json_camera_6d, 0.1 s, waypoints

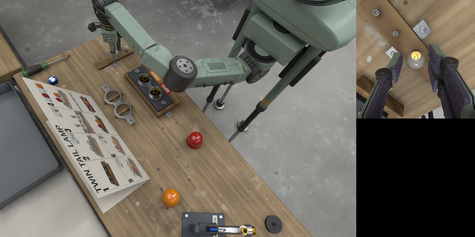R -278 -298 999, -11 42 90, 3 -91 42, 38. Camera 1714, 11 -42 -90
{"arm": {"position": [-0.278, -0.298, 0.999], "rotation": [-0.993, -0.074, -0.090, 0.029, -0.906, 0.423], "gripper": 0.038}}

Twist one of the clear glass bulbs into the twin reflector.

{"arm": {"position": [-0.278, -0.297, 1.001], "rotation": [-0.992, -0.077, -0.096, 0.029, -0.906, 0.422], "gripper": 0.038}}
